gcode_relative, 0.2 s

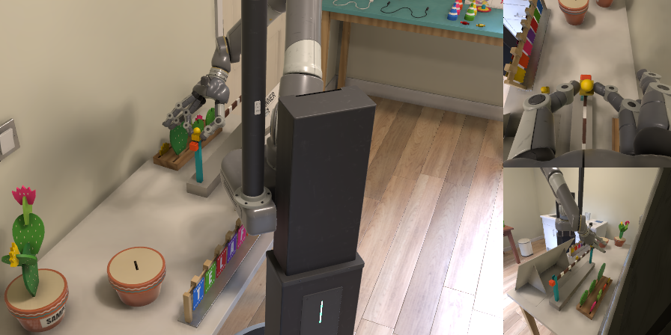R 436 166 1024, -50 51 -71, 68 73 4, 21, tips 0 -24 175, 30 95 177, 0 20 178, -30 107 171. Base. Camera -1173 540 2001, 78 -27 -56, -32 -95 1

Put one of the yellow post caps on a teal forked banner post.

G91 G1 X0.0 Y0.0 Z0.0 A0.0 B0.0 C0.0 S23.1
M100 (thumb) 0.0 -9.7 2.4
M100 (middle) 0.0 13.6 4.5
